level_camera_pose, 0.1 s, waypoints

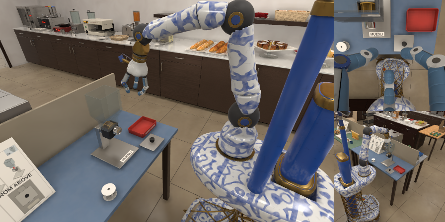R -147 366 758, -23 96 13, 84 13 53, 42, tips 0 -29 147, 25 15 147, -25 14 146. Base. Camera 761, 0 54 84, 100 0 0
R463592439477596513584513553042t500500500i500500500m500500500 B500500500

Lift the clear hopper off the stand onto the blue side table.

R446586436478597514585512551042m500499500 B500499500
